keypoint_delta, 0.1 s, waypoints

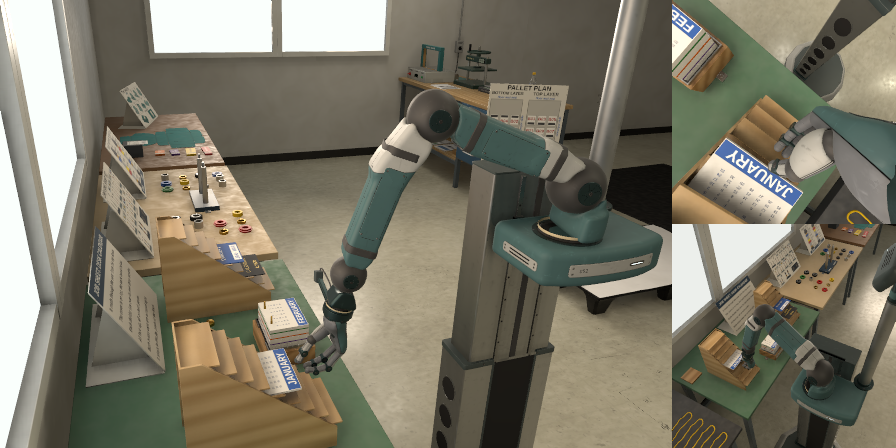R -50 753 1019, -74 64 -18, 61 77 19, 14, tips 15 32 125, 21 61 126, 5 61 125. Base. Camera 1750, 1 38 92, 100 -2 0

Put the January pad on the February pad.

R492500498506506499501499498t500500500i500500499m500500500 B501500500
